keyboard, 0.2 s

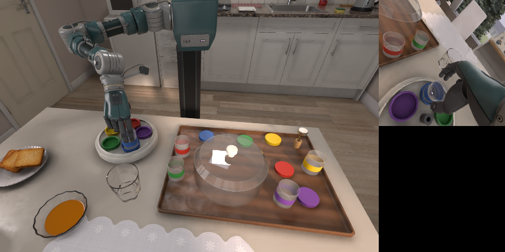R -211 428 498, -2 100 0, 28 0 -96, 63, tips 15 8 125, 24 86 125, 6 85 126, -10 40 64, -22 40 58. Base. Camera 529, -1 63 77, 100 2 0

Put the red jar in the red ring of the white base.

> d21 r14 s2 ring 0 1 0
